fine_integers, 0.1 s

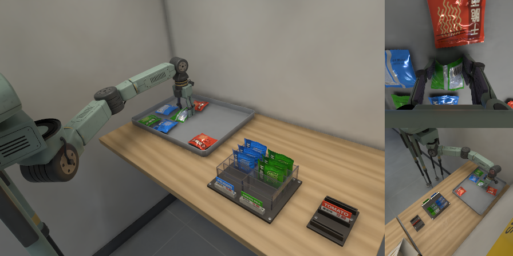R 885 168 841, 0 0 -100, 14 -99 0, 58. Base. Camera 157 -702 1438, 56 64 -53, 70 -71 -12
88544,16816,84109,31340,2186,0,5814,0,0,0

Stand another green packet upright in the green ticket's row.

88537,16857,83847,31352,2192,-25,5689,-4,0,0
